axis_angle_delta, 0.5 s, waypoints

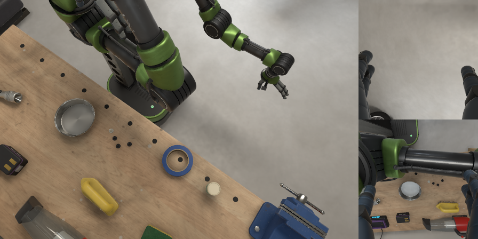R 227 -253 1278, 0 0 -100, 100 0 0, 126, tips 0 -75 146, 12 74 147, -12 74 147. L 727 221 617, 48 0 -88, -88 0 -48, 126, tips 0 75 145, 12 -74 147, -12 -74 147. Camera 620 -477 1749, -17 24 -96, 81 58 0

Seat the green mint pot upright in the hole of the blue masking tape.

right position: 0.0 0.0 2.4; rotation: -0.30 -0.94 -0.18 0.1
left position: 0.0 0.0 2.3
